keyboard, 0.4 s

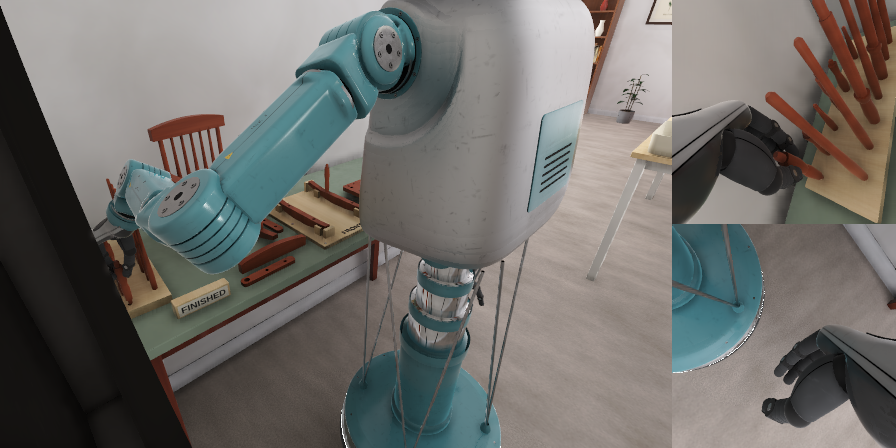R 451 794 892, 50 74 -45, -56 67 49, 30, tips 15 24 124, 21 69 125, 4 69 125. L -432 434 579, 0 100 0, 100 0 4, 9, tips 15 -34 124, 24 -59 125, 7 -58 125. Base. Camera 1260, 0 49 87, 100 0 0

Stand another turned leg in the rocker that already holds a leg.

L> d45 r46 w5 e3 x9
